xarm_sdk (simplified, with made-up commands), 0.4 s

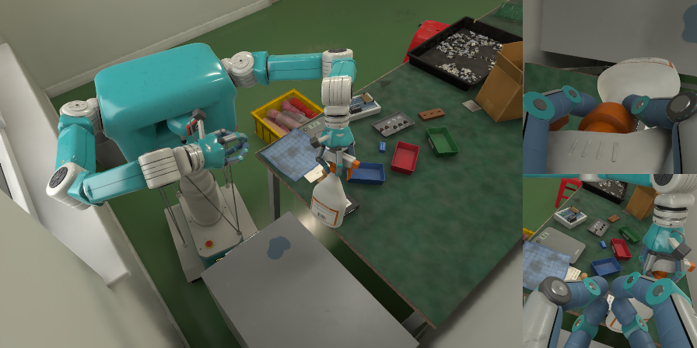R 467 108 1178, -26 91 -33, 93 14 -35, 9, tips 0 -11 123, 11 0 123, 0 11 123, -11 0 123. L 551 340 1038, 41 -13 -90, -43 -90 -6, 22, tips 0 21 121, 22 0 120, 0 -14 122, -19 0 122. Camera 1002 -49 1756, -58 22 -79, 41 91 -5
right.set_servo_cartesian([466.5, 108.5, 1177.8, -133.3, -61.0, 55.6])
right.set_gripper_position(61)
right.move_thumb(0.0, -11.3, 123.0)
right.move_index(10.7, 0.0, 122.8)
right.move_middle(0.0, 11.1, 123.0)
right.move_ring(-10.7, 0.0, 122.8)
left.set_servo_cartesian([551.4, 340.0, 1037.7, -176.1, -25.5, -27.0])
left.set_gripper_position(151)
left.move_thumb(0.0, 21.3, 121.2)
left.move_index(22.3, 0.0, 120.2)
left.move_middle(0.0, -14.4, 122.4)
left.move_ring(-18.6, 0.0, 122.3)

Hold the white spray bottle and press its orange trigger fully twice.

right.set_servo_cartesian([475.3, 133.1, 1158.3, -124.5, -68.1, 49.1])
right.set_gripper_position(60)
right.move_thumb(0.0, -11.7, 123.2)
right.move_index(11.0, 0.0, 123.0)
right.move_middle(0.0, 11.4, 123.1)
right.move_ring(-11.0, 0.0, 123.0)
left.set_servo_cartesian([518.6, 316.8, 1057.6, -176.3, -25.6, -43.9])
left.set_gripper_position(53)
left.move_thumb(-1.0, -0.6, 109.3)
left.move_index(8.3, -3.0, 115.3)
left.move_middle(-7.0, 21.6, 87.4)
left.move_ring(20.5, -2.0, 86.3)
